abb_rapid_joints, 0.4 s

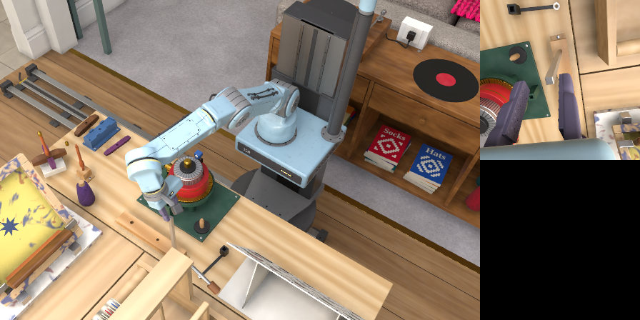R joints -6 51 -21 42 -3 112 43, 720 43 257, -1 31 -95, 100 4 0, 35. Torso joints 473. Base. Camera 1235 607 1423, -53 -35 -77, -59 81 4
MoveAbsJ [-5.7,51.3,-21.2,42.1,-2.6,112.2,42.8], vmax, fine, tool0;
g_MoveTo 34.8;
Set_torso [473.4];
Set_base [0.0,0.0,0.0];

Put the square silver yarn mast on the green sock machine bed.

MoveAbsJ [-6.4,49.5,-21.3,51.4,1.6,103.2,43.7], vmax, fine, tool0;
Set_base [0.0,-0.1,0.0];
